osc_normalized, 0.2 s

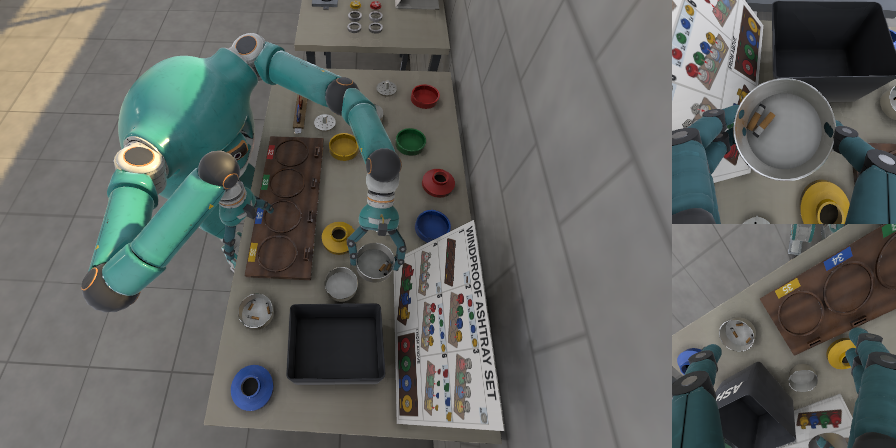R 378 -223 226, 0 0 -100, 0 100 0, 126, tips 0 -75 146, 12 74 147, -12 74 147. L 674 -132 186, 26 -55 -79, -91 -42 0, 82, tips 0 51 145, 12 -48 146, -12 -48 147. Base. Camera 762 -464 992, -24 41 -88, 87 49 -1

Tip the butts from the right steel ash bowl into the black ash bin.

[0.000, 0.000, 0.000, 0.000, 0.000, 0.000, -1.00, 0.000, 0.000, 0.000, 0.000, 0.000, 0.000, 0.000, 0.000, 0.000, 0.000, 0.000, 0.000, 0.000, 0.000, 0.000, -0.06, 0.000, 0.000, 0.000, 0.000, 0.000, 0.000, 0.000, 0.000, 0.000, 0.090, -0.064, -0.182]
